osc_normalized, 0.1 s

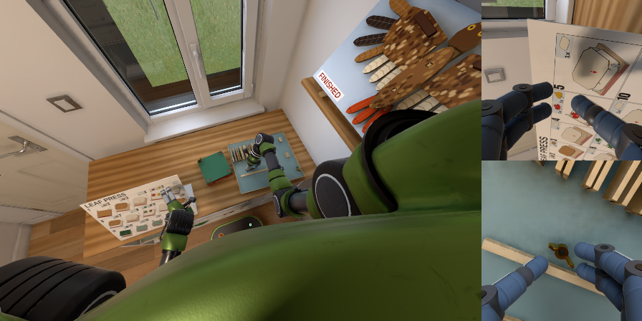R 436 -224 846, 0 -1 -100, 45 -89 1, 26, tips 0 -22 146, 12 21 147, -12 21 147. L 365 228 1050, 87 33 -37, -39 0 -92, 18, tips 0 18 146, 12 -17 146, -12 -17 147. Base. Head -20 64. Camera 89 -21 1771, 40 -14 -90, -34 -94 0

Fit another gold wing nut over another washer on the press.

[0.000, 0.000, -0.029, 0.000, 0.000, 0.000, 0.58, 0.000, 0.000, 0.000, 0.000, 0.000, 0.000, 0.000, 0.000, 0.000, 0.000, 0.000, 0.000, 0.000, 0.000, 0.000, 0.72, 0.000, 0.000, 0.000, 0.000, 0.000, 0.000, 0.000, 0.000, 0.000, 0.000, 0.000, 0.000, 0.000, 0.000]
